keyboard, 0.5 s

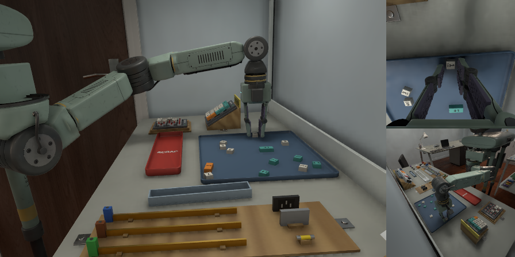R 179 260 810, 0 100 0, 100 0 -8, 25. Base. Camera 288, -2 29 96, 100 6 0

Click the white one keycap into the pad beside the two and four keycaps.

> x25
